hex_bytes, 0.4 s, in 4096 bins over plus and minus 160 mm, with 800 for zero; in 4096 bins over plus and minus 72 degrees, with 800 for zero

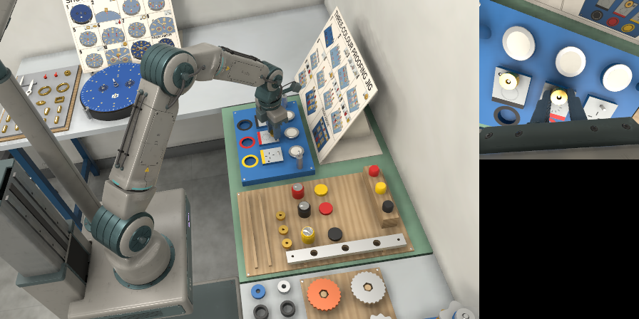R -33 992 955, 0 100 0, 49 0 -87, 25. Base. Camera 1037, -11 75 65, 99 14 0

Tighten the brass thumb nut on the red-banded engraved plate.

7FB8068107F57F4DAEFF3800800800
